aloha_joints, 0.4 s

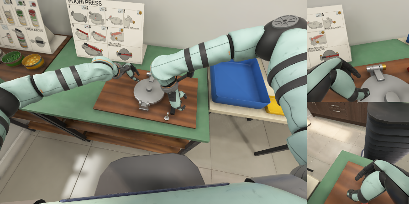R joints 91 38 -100 102 133 -107 -32, 383 -167 99, 28 -65 -70, -82 22 -53, 16, tips 13 20 104, 13 59 105, 5 37 62. L joints 64 44 -71 92 60 -43 96, 550 31 86, -10 -59 -81, -100 4 9, 18, tips 13 -18 104, 13 -61 105, 5 -37 62. Torso joints 270. Base. Head -5 54. Camera 115 -6 581, 50 -5 -87, -8 -100 1
[1.119, 0.767, -1.240, 1.606, 1.056, -0.746, 1.673, 0.22, 0.013, -0.018, 0.104, 0.013, -0.061, 0.105, 0.005, -0.037, 0.062, 1.597, 0.667, -1.743, 1.774, 2.316, -1.872, -0.560, 0.19, 0.013, 0.020, 0.104, 0.013, 0.059, 0.105, 0.005, 0.037, 0.062, 0.270, 0.000, 0.000, 0.000, -0.085, 0.946]

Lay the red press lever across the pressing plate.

[1.119, 0.767, -1.240, 1.606, 1.056, -0.745, 1.673, 0.22, 0.014, -0.018, 0.104, 0.013, -0.060, 0.105, 0.005, -0.037, 0.062, 1.592, 0.620, -1.753, 1.792, 2.303, -2.051, -0.860, 0.19, 0.013, 0.020, 0.104, 0.013, 0.059, 0.105, 0.005, 0.037, 0.062, 0.270, 0.000, 0.000, 0.000, -0.086, 0.943]
